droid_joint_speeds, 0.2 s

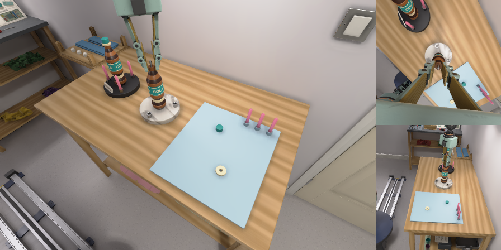R joints -10 33 103 0 44 144, 771 126 233, 0 0 -100, 71 -71 0, 24. Torso joints 151. Camera 365 -294 567, 53 36 -76, 53 -85 -3

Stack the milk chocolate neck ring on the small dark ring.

[0.00, 0.00, 0.01, 0.00, -0.01, 0.00, 0.80, 0.000]
